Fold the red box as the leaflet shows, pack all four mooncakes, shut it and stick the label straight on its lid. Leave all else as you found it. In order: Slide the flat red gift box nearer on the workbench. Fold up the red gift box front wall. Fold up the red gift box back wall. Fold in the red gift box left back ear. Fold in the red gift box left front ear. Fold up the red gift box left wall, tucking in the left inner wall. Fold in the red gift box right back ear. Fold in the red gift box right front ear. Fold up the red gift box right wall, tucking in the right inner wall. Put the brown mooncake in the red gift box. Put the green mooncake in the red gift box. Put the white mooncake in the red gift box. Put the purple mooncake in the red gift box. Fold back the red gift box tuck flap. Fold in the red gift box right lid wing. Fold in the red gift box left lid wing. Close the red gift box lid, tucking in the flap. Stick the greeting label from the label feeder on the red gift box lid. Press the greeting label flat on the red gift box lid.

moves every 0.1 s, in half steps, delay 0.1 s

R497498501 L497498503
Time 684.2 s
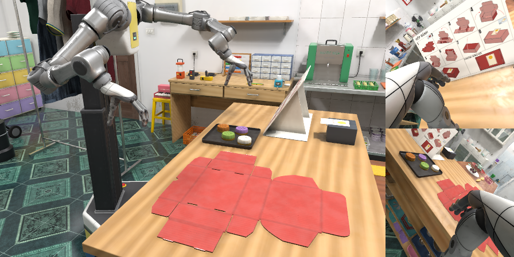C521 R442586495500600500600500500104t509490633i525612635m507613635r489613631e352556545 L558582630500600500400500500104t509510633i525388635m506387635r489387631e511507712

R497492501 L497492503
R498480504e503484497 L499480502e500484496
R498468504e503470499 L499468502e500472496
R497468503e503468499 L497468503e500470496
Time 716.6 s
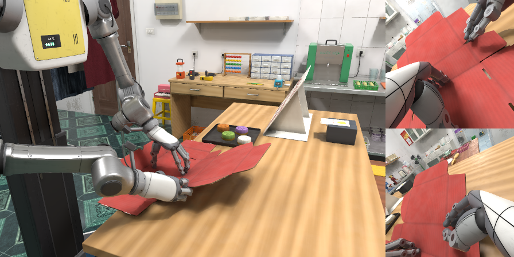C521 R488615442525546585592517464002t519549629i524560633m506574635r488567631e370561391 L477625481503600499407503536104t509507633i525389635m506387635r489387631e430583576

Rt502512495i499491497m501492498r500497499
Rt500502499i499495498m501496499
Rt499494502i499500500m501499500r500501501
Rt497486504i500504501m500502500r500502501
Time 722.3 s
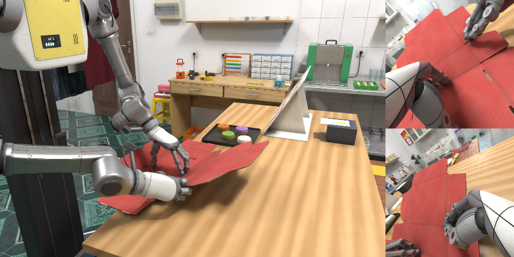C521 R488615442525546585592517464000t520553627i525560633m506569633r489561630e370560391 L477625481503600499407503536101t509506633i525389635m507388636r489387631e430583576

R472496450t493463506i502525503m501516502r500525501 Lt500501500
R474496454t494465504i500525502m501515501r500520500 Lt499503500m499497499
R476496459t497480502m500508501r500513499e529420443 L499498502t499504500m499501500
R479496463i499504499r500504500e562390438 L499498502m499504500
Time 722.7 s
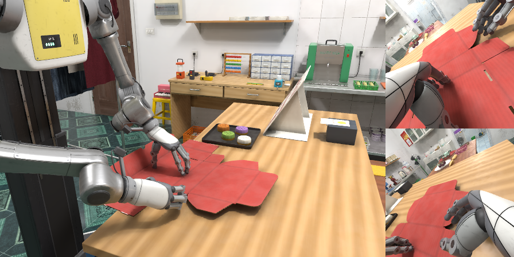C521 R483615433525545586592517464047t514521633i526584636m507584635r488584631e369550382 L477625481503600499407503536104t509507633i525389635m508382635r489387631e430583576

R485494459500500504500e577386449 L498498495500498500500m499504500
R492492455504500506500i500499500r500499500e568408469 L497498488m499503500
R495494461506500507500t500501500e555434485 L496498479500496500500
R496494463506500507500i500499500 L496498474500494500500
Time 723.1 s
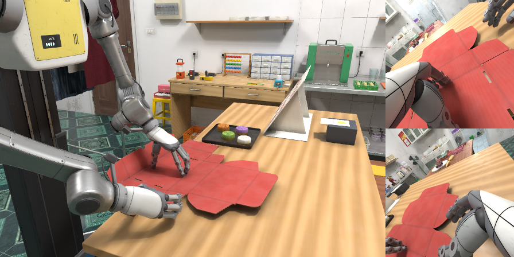C521 R480615423525545586591519464058t513514634i525588635m506587636r488588631e381530371 L477625479503600499407503536104t509510633i525389635m507386635r489387631e430583574

R497494462505502509500t500501500 L496498470498494499500
R499494462505502509500 L496498470498494499500
R501494463506500507500 L494498469500494500500
R504496462506500507500 L495498472500494500500
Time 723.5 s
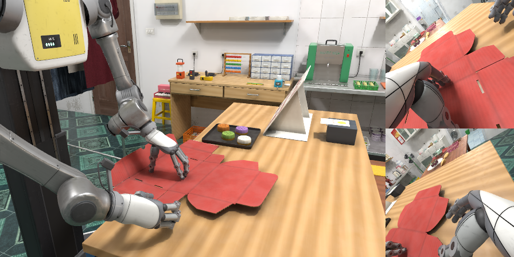C521 R479614414523542588590526464056t513514634i525587635m506587636r488588631e388522370 L476625473503600499405503532104t509510633i525389635m506387635r489387631e429584567

R506496461506502507500 L497498477500494500500
R508498462506502507500 L497496481e507496475
R511498465506502507500 L498484490500498500500e509496484
R518498469506502507500 L497472501e507498494
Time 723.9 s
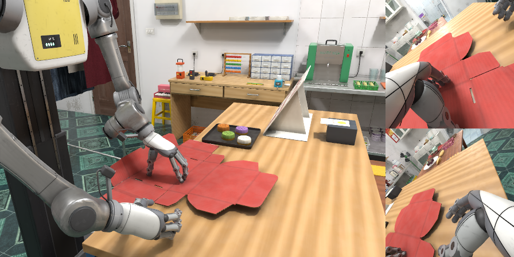C521 R481613405522539589588532464056t513515634i525587635m506587636r488588631e394518371 L476625467503600499404503528104t509510633i525389635m506387635r489387631e429584560

R526500476506502507500 L501476529498506499500e508500526
R534502487506502507500 L504490556500512500500e511498559
R538504504506502507500 L506500570500516500500
R537502516506502507500 L507502569500516500500
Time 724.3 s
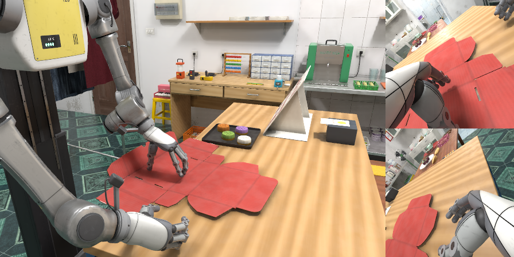C521 R486614400521535591585538465056t513515634i525587635m506587636r488588631e401518374 L476621472503600499405503531104t509510633i525389635m506387635r489387631e430583566

R522502514 L503508547500510500500
L500514520
L497518501
L498518499
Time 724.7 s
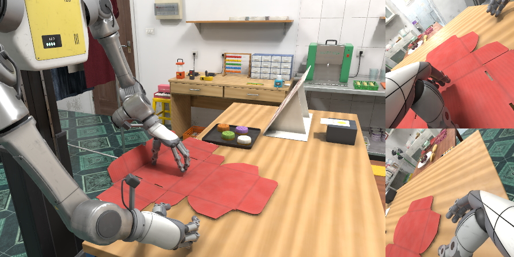C521 R492614402521534592584542466056t513515634i525587635m506587636r488588631e406520378 L477622481503600499408503539104t509510633i525389635m506387635r489387631e430583577

L499512502
hold
hold
hold
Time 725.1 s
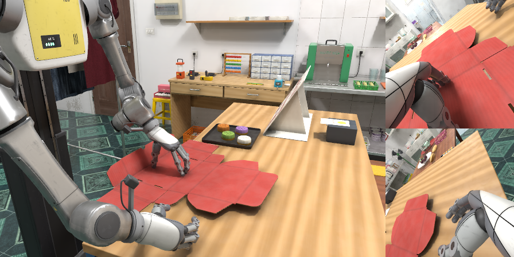C521 R491615401521534592584542466056t513515634i525587635m506587636r488588631e406520378 L477625481503600499408503539104t509510633i525389635m506387635r489387631e430583577

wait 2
R498496504
L500500504
R498496504
hold
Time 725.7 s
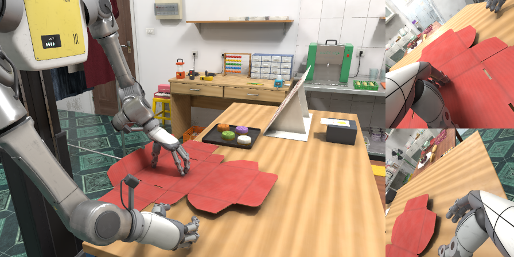C521 R491614401521534592584542465056t513515634i525587635m506587636r488588631e406520378 L477625481503600499408503538104t509510633i525389635m506387635r489387631e430583577

hold
R484496511503500499500t500497500i500503500m500503500r500503500 L499484502
R471496520504500500500i500504500m500504500r500504500 L501470507500502500500
R464496523504500500500 L507476529500508500500e521490531
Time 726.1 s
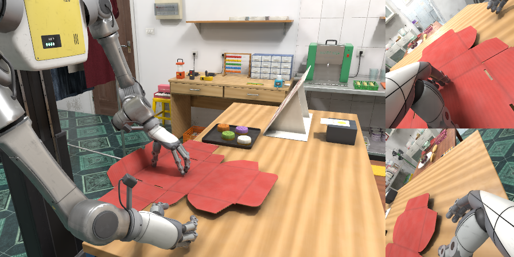C521 R489614403521533592584542466059t512513634i525588636m506588636r488589631e405520377 L477623481503600499408503539104t509510633i525389635m506387635r489387631e430583577

R464494523507500499500t500498500 L511490555500514500500e525482561
R465494524507498499500 L516498568501518503500
R468494523504498500500 L515502566501518503500
R466496522504498500500 L510510542
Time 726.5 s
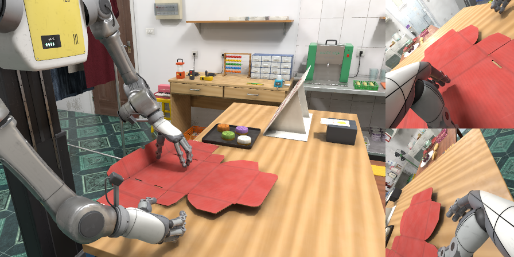C521 R482613407521529594584543468063t512511634i525590635m506591636r488591631e399519374 L480621492502600500412502548104t509510633i525389635m506387635r489387631e434580588

R464496521507500499500 L502518516498504499500
R464496521507500499500e487500494 L497512503496500489500
R465496520507498499500 L492502503494500480500
R464496521506498501500 L491496505489500475500
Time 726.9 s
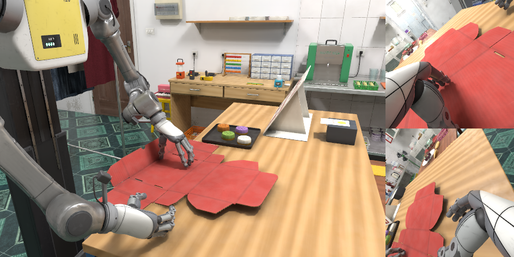C521 R475613411521524595585544470063t512511634i525590635m506591636r488591631e394518371 L481624495506600498414507551104t509510633i525389635m506387635r489387631e433578595

R466496522506500501500 L491496505489500475500
R480496515 L491496505489500475500
L491498505488500473500e465504515
L493500506488500473500
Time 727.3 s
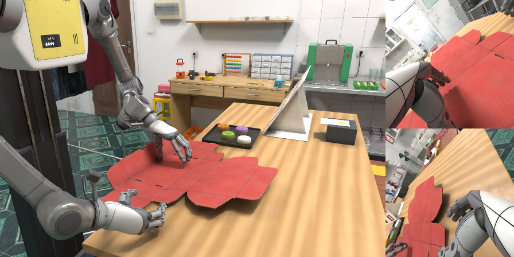C521 R470612415521521596585545472063t512511634i525590635m506591636r488591631e391518370 L480623496524597490417525550104t509510633i525389635m506387635r489387631e425579598

L493500506489500475500
L494500504492500483500
hold
hold
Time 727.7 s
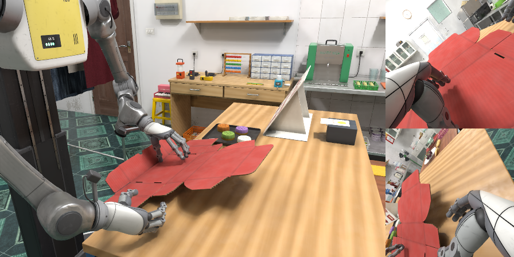C521 R470612415520521596585545472063t512511634i525590635m506591636r488591631e391518370 L479622496537592485422540548104t509511633i525389635m506387635r489387631e418579601

Lt500498500
hold
L501506503
L501512503t500497501
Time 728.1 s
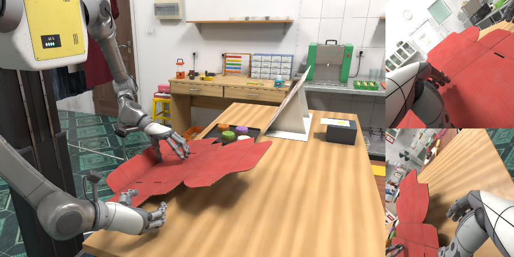C521 R470612415520521596585545472063t512511634i525590635m506591636r488591631e391518370 L479622496537592485422540548104t509511632i525389635m506387635r489387631e418579601

hold
L499506502
hold
R499498502 Lm500501501
R501498507
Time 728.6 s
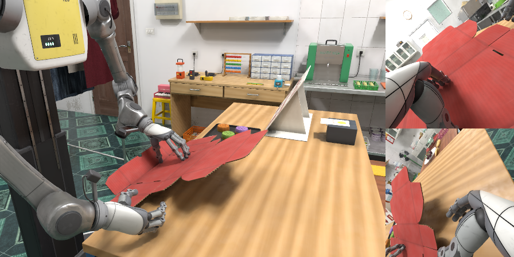C521 R470612415520521596585545472063t512511634i525590635m506591636r488591631e391518370 L479623496537592485422540548104t509510633i525389635m506386635r489387631e417580601

R519498530
R540498557 Lt500497500m501502500
R549496572
R548498576
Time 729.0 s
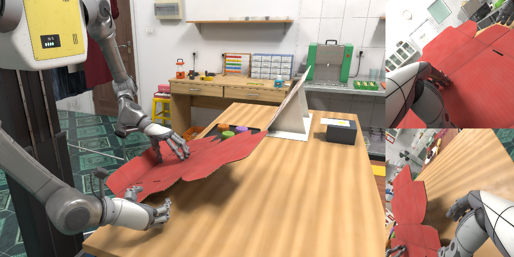C521 R474612420520521596585545472064t512511634i525591635m506591636r488591631e393520371 L479623496537592485422539548104t509510633i525389635m506386635r489387631e417580601

R544498574e528522521 Lt501496501
R543496576 L502506501500500500500t501495501
R543496576 L507506499502500510500
R539498570t500502500i500498500m500498500r500498500 L512506499505500518500m501503501
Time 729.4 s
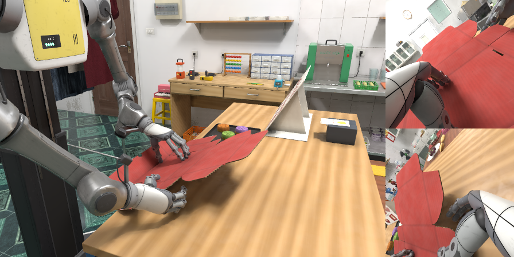C521 R484612436520521596585545472064t512511634i525591635m506591636r488591631e398525376 L479623496536592485421539548104t509510632i525389635m507386635r489387631e418580600

R525502544498494499500t500504500m500499500r500497500 L512506497508500521500
R508504517498490499500t501511500i499495500m500497500r500495500 L512506497510500522500m500503501
R501504503500486500500t501521497i499489499m500494499r500495500 L510508498509500524500e545492487
R497502503500486500500t501522496i499487498m500493498 L507508499509502524500m500503501
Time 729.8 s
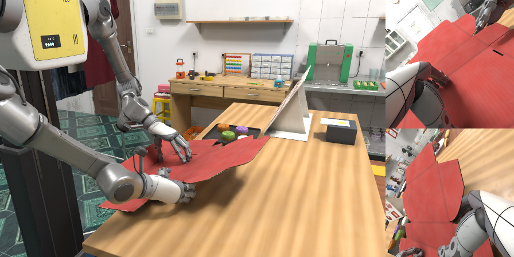C521 R489613445517521596586545475058t513515634i525589635m506589636r488588631e403528380 L480624496522597491416524549104t509509632i525389635m507387635r489387631e424580598

R497500503500488500500t501520495i499486498m500494498 L505508498509502524500m500502501
R495498502500490500500t498488502i501500501m500500501r500499500 L504506500509500524500
L502506501506500516500
Ri502503501
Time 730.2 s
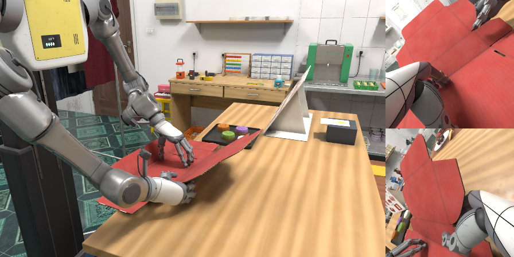C521 R489614445508521597587545483030t516535631i524581635m506582634r488585631e410525382 L481625495506600497414506551102t509507633i525389635m507389635r489387631e432578595

R498496504498498499500 Lm499500500
Lm500499500
R498498504t500499500i501497500
R498498504501500498500i501496499
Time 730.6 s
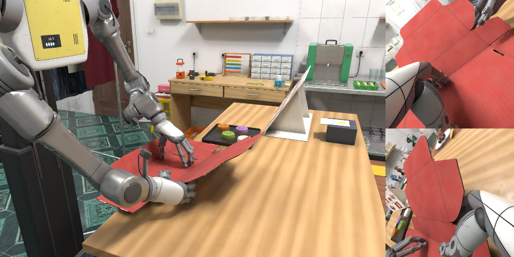C521 R488613445507522597588545484051t513519634i525587636m506584635r488585631e410524383 L481625495504600498414504551102t509507633i525389635m506388635r489387631e433578595

Ri501495499 Lm500499501
Ri501498499
R498500505496498498500t500502500i500498500m500499500r500497500
R499502508491496496500t500508499i499496500m500497499r500495500
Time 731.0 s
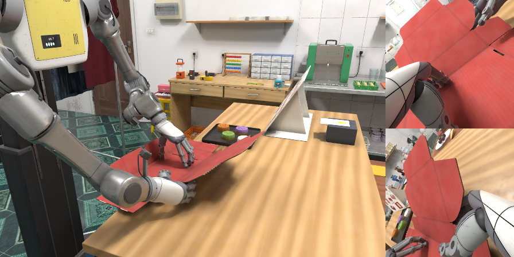C521 R488613445507521597588545484051t513518634i525586635m506584635r488585631e410525383 L481625495504600498414504551102t509507633i525389635m507388635r489387631e433578595

R495500511488500493500t501517498i499490500m500495499 Lm500498500
R489496515488506488500t502526494i499483498m500493498
R484494517490510489500t501521495m500494499
R482492516492508492500t499511496i500489498m500497499 Lm499497500
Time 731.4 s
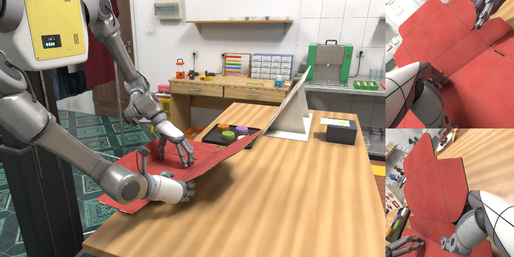C521 R488614447509528596590539480030t516534632i524582635m506579634r489580631e405527380 L481625495503600498414504551102t509507633i525389635m507389636r489387631e433578595

R481488529496504494500t498500501i500492499m500495500r500498500e417570501
R483488528494504493500t496481506i501504502m500503502r500500501
R485490520491506492500m500500502r500497500
R486492511488508493500t498489503i501502501m500502501r500499500 Lm499497500
